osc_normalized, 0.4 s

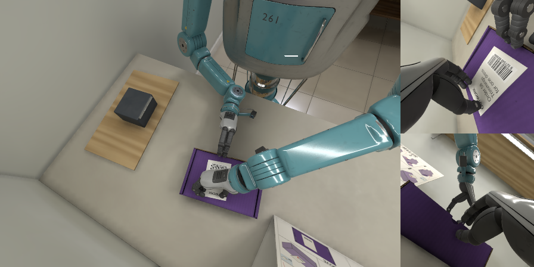R 483 -63 75, 90 6 -44, 44 2 90, 21, tips 15 29 124, 21 65 126, 5 65 125. L 617 -56 94, 37 2 -93, -15 99 -4, 41, tips 15 -19 125, 21 -75 125, 4 -75 125. Base. Camera 641 -24 657, -31 -22 -93, -35 93 -10

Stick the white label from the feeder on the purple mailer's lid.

[0.017, 0.002, 0.004, 0.000, 0.000, 0.000, 0.56, 0.000, 0.000, 0.000, 0.000, 0.000, 0.000, 0.000, 0.000, 0.000, -0.162, -0.013, -0.008, 0.000, 0.000, 0.000, 0.15, 0.000, 0.000, 0.000, 0.000, 0.000, 0.000, 0.000, 0.000, 0.000, 0.000, 0.000, 0.000]
